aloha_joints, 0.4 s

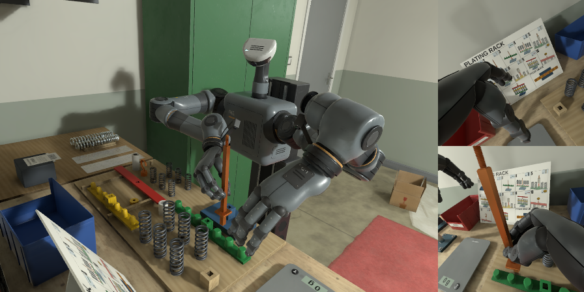R joints 88 21 -76 106 36 -56 130, 466 306 1088, -8 74 -67, 99 11 0, 6, tips 17 36 123, 24 58 125, 6 58 124, -13 41 58. L joints 35 88 -1 79 98 -85 6, 561 530 1173, 0 -26 -97, -100 1 0, 96, tips 17 13 122, 29 -106 123, 6 -107 125, -18 -107 121. Torso joints 621. Camera 898 806 1486, -59 -72 -38, -79 61 6
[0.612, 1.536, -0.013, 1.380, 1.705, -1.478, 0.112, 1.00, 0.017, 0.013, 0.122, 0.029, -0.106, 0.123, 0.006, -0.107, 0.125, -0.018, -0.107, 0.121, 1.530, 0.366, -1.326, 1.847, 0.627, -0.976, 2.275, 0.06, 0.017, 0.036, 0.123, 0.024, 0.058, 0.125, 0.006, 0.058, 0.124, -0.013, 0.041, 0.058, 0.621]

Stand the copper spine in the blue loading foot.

[0.588, 1.539, -0.001, 1.390, 1.709, -1.466, 0.112, 1.00, 0.017, 0.013, 0.122, 0.029, -0.106, 0.123, 0.006, -0.107, 0.125, -0.018, -0.107, 0.121, 1.465, 0.521, -1.301, 2.193, 0.570, -1.137, 2.365, 0.00, 0.022, 0.065, 0.110, 0.024, 0.043, 0.119, 0.006, 0.045, 0.117, -0.013, 0.042, 0.057, 0.625]
